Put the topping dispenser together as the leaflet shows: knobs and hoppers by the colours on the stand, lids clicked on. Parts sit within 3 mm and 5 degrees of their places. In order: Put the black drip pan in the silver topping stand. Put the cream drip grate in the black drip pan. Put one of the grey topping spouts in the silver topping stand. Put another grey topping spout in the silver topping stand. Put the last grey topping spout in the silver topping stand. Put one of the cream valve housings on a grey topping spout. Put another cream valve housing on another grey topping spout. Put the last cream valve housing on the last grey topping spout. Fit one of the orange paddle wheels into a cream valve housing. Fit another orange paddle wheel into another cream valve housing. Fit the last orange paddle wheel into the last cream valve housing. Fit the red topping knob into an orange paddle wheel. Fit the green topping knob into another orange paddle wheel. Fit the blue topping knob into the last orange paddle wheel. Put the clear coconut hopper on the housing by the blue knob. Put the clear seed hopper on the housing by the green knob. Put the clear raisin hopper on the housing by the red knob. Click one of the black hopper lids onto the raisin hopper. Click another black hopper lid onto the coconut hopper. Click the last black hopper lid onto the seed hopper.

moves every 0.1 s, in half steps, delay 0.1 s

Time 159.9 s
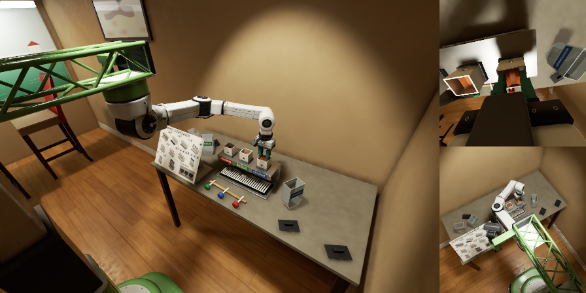C534 R549667465500600500579500438032e470593485

R498512500
R498512501
R498510500
hold
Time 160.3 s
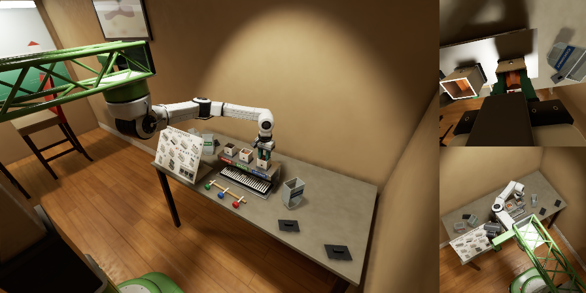C534 R548670465500600500579500438032e469595484

R500502500
hold
hold
R500498500
R500498500500500500510
R500498500500500500504
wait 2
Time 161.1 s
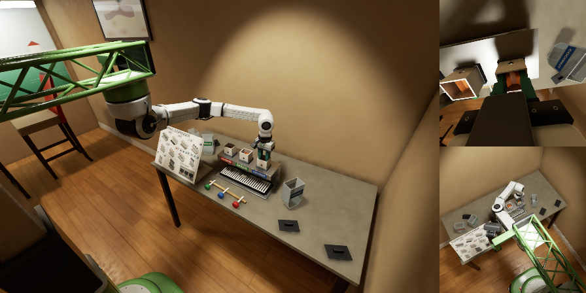C534 R548670466500600500579500438033e469595484

hold
hold
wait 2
R500498500500500500494
hold
